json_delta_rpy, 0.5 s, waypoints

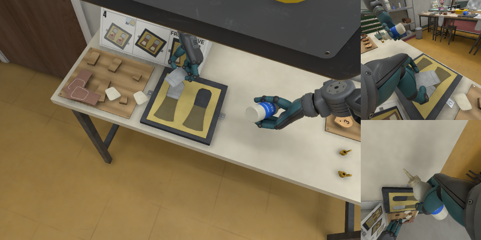R 190 -151 135, 19 95 -24, -46 -13 -88, 12, tips 16 32 123, 21 58 123, 4 60 123, -13 64 121. L 235 114 95, -40 24 -89, 42 91 5, 27, tips 16 -18 107, 16 -77 108, 6 -44 69, -10 -42 61. Base. Camera -280 -44 793, 45 12 -88, 35 -93 5

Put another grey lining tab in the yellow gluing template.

{"right": {"position": {"x": 0.1, "y": -0.1, "z": 0.5}, "grip": 0.00, "thumb": {"thumb_x": 0.9, "thumb_y": 10.9, "thumb_z": -2.9}, "index": {"index_x": -0.1, "index_y": -6.2, "index_z": -1.1}, "middle": {"middle_x": 0.0, "middle_y": -0.1, "middle_z": -0.1}, "ring": {"ring_x": 0.1, "ring_y": -2.2, "ring_z": -0.7}}, "left": {"position": {"x": 6.5, "y": -77.6, "z": -23.7}, "rotation": {"roll": -0.4, "pitch": 3.1, "yaw": 21.5}, "grip": 0.25, "thumb": {"thumb_x": -0.9, "thumb_y": -1.4, "thumb_z": -0.2}, "index": {"index_x": 0.2, "index_y": 3.4, "index_z": -0.2}, "middle": {"middle_x": 0.0, "middle_y": 0.0, "middle_z": -0.1}, "ring": {"ring_x": 0.0, "ring_y": 0.0, "ring_z": -0.1}}}
